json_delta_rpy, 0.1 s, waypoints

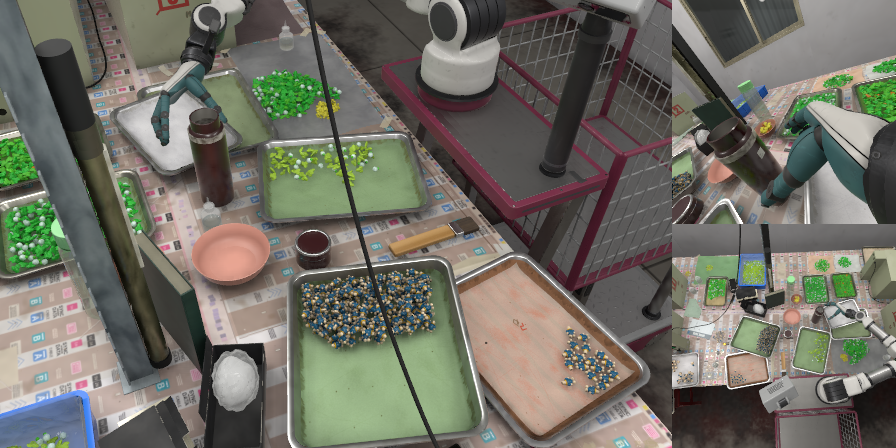R 826 -171 133, -7 83 -55, 100 9 0, 96, tips 15 -12 123, 21 106 124, 4 106 126, -13 107 122. Camera 985 873 887, -29 -64 -71, -91 40 0

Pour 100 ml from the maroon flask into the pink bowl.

{"arm": {"position": {"x": -3.5, "y": 21.1, "z": -9.9}, "thumb": {"thumb_x": 0.0, "thumb_y": -0.4, "thumb_z": 0.8}, "index": {"index_x": 0.8, "index_y": -0.2, "index_z": 0.6}, "middle": {"middle_x": -0.1, "middle_y": 0.2, "middle_z": 0.0}, "ring": {"ring_x": -0.1, "ring_y": 0.2, "ring_z": -0.1}}}
